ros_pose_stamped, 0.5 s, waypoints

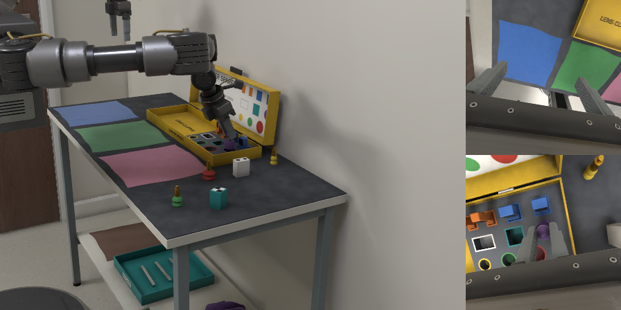R 646 -243 877, 42 -2 -91, -5 -100 0, 20. L 541 330 1093, 0 0 -100, 0 -100 0, 110. Base. Camera -215 -1605 1436, 50 78 -36, 85 -53 2
right_pose: {position: {x: 0.6456, y: -0.2432, z: 0.8768}, orientation: {x: 0.976, y: -0.025, z: 0.215, w: 0.007}}
right_gripper: {position: 0.0203}
left_pose: {position: {x: 0.5408, y: 0.3295, z: 1.0928}, orientation: {x: 1.000, y: 0.000, z: 0.000, w: 0.000}}
left_gripper: {position: 0.1100}
base: {forward: 0.0000, left: 0.0000, turn_left: 0.000}

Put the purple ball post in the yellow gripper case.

right_pose: {position: {x: 0.6456, y: -0.2436, z: 0.8586}, orientation: {x: 0.976, y: -0.025, z: 0.216, w: 0.003}}
right_gripper: {position: 0.0161}
left_pose: {position: {x: 0.5408, y: 0.3296, z: 1.0927}, orientation: {x: 1.000, y: 0.000, z: 0.000, w: 0.000}}
